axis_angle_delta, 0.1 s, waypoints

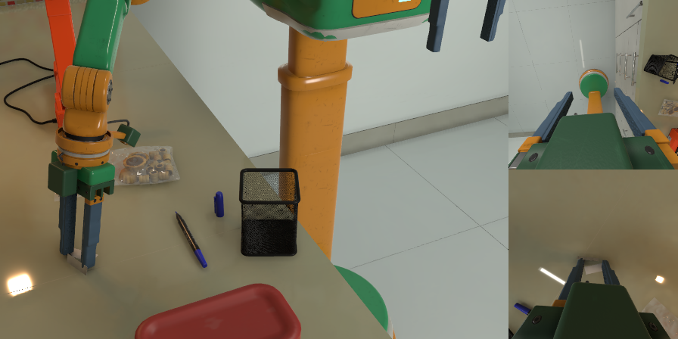R 264 -561 15, 12 -23 -96, -88 -47 0, 34. L 329 -23 258, 0 0 -100, 0 -100 0, 80. Camera 918 -588 563, -76 33 -56, 40 91 0

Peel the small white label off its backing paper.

right position: 0.0 -0.1 0.0; rotation: 0.81 0.58 0.01 3.0
left position: -0.1 0.0 0.0
